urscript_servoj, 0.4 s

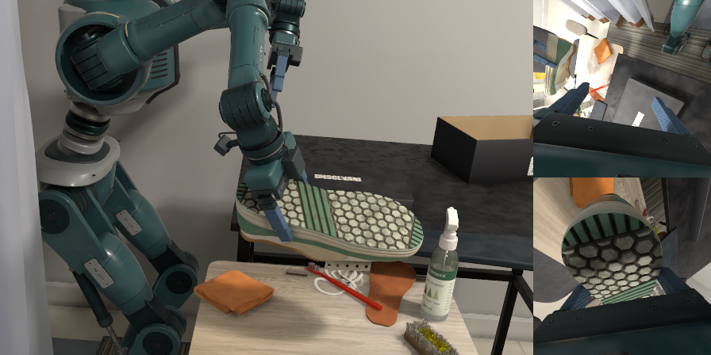R joints 122 6 115 95 84 77 104, 436 -506 219, 42 22 -88, 26 90 35, 98. L joints 97 18 -80 99 -72 69 -95, 389 -95 301, -8 -55 -83, -9 84 -54, 110. Torso joints 370. Camera 387 -1446 662, 0 92 -38, 100 3 7
servoj([2.1258, 0.1129, 2.0008, 1.6637, 1.4607, 1.3440, 1.8130]) # right
rq_move(27) # right
servoj([1.6900, 0.3215, -1.3942, 1.7355, -1.2533, 1.1990, -1.6493]) # left
rq_move(0) # left
set_torso([0.370])

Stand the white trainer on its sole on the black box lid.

servoj([2.2431, 0.1256, 2.0210, 1.7312, 1.4231, 1.5362, 1.9700]) # right
rq_move(50) # right
servoj([1.5014, 0.3675, -1.3299, 1.7378, -1.2769, 0.9602, -1.7370]) # left
